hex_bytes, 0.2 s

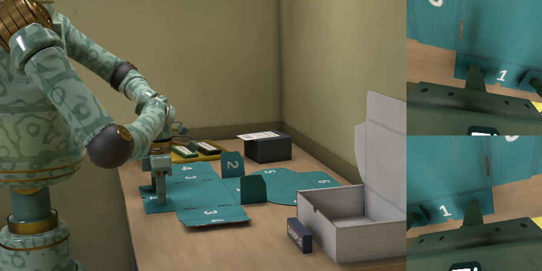R -127 505 1608, -1 100 1, 17 1 -99, 0. L -152 504 1760, -1 100 0, 17 0 -99, 0. Base. Camera 1377, -1 21 98, 100 5 0

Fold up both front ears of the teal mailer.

7FF890698800800800FFF7F776C69D800800800FFF800800800
